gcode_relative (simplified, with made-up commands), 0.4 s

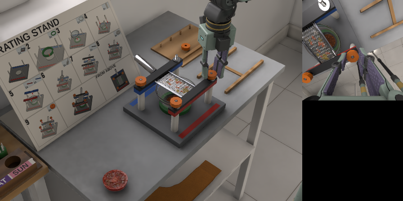R 491 154 143, 0 0 -100, -19 -98 0, 29. Base. Camera -204 772 882, 63 -38 -68, -51 -86 0

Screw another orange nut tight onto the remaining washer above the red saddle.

G91 G1 X0.0 Y0.0 Z0.0 A0.1 B-0.1 C-32.1 S21.2
